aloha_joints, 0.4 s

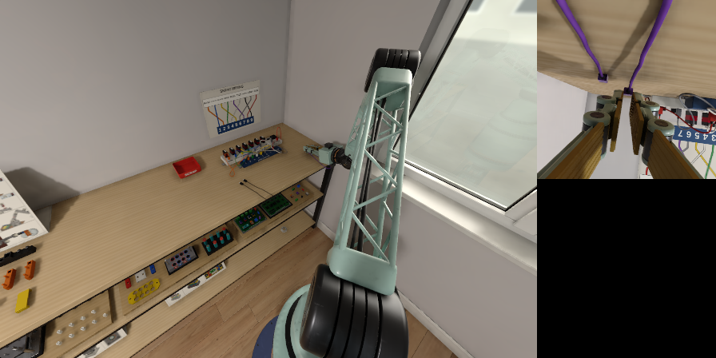R joints 59 63 101 119 62 15, 747 -686 40, 94 -7 -34, 8 100 0, 11. Torso joints 166. Base. Camera 47 160 751, 59 -44 -68, -60 -80 0
[1.028, 1.108, 1.756, 2.084, 1.078, 0.257, 0.06, 0.166, 0.000, 0.000, 0.000]

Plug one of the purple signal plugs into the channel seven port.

[1.020, 1.016, 1.650, 1.708, 1.005, 0.642, 0.00, 0.166, 0.000, 0.000, 0.000]
